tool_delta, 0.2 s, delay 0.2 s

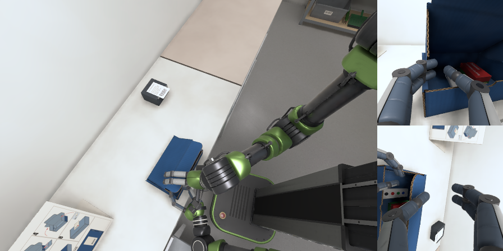R -82 648 88, -83 56 7, -56 -83 5, 40, tips 0 -28 145, 12 29 147, -12 29 147. L -92 812 69, -74 6 67, 68 2 74, 12, tips 0 15 145, 12 -13 146, -12 -15 147. Base. Camera 903, -4 91 42, 100 4 0

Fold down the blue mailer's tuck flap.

R505472506501500500504t500496500i500500500m500500500 L492501500500499498501t500499500i500498500m500499500 B500500500
